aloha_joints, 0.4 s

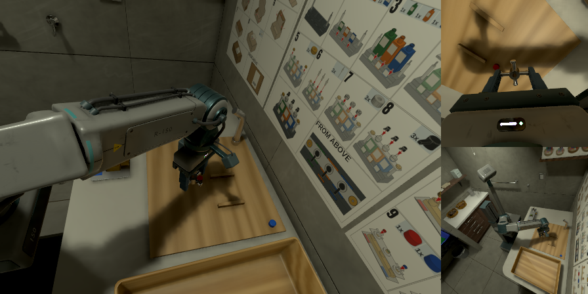R joints -123 -53 -100 100 -54 76 87, 559 -59 971, 0 0 -100, -78 -63 0, 59. Torso joints 479. Base. Camera 447 -379 1432, 33 63 -70, 94 -28 19
[-2.153, -0.919, -1.737, 1.743, -0.940, 1.333, 1.512, 0.54, 0.479, 0.000, 0.000, 0.000]

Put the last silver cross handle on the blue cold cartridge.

[-2.013, -0.857, -1.459, 2.035, -0.868, 1.352, 1.322, 0.48, 0.479, 0.000, 0.000, 0.000]
